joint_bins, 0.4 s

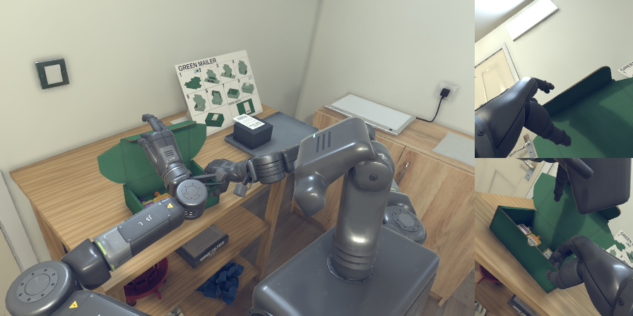R joints 109 45 -94 129 42 -67 77, 504 -71 933, 32 12 -94, 88 33 34, 7, tips 15 33 124, 21 58 126, 6 52 125, -10 43 56, -22 42 51. L joints 93 30 -81 118 -18 -82 85, 603 42 1089, 93 -6 -36, -36 2 -93, 96, tips 15 11 123, 24 -106 124, 6 -106 125, -10 -41 65, -21 -40 58. Torso joints 181. Base. Camera -41 363 1531, 59 -58 -56, -65 -75 9

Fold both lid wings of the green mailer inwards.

146 149 140 143 140 128 120 157 128 110 128 130 147 128 128 149 128 128 127 132 128 127 132 130 146 135 167 145 113 117 255 128 128 128 128 128 128 128 128 128 128 128 128 128 128 129 129 128 128 128
